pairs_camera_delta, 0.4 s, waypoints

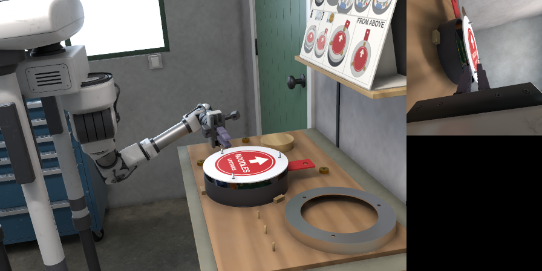R 71 17 1264, 30 39 -87, -7 -90 -43, 13. Base. Camera 564, -10 -93 -35

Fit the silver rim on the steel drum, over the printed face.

position x=+29 y=-39 z=-48 rotation rx=+23.4 ry=-0.5 rz=+5.0 grip=+40 | base forward=+0 left=+0 turn_left=+0.0
